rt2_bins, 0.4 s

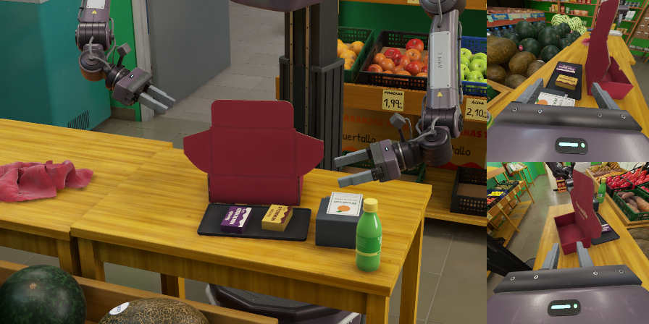R 479 18 205, -37 83 -43, 92 38 -6, 34. L 382 479 131, 63 -73 -28, -76 -65 -1, 96. Camera 1700 1429 909, -66 -62 -42, -68 73 -2

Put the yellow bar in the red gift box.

0 157 161 132 109 112 151 177 164 101 112 180 165 108 32
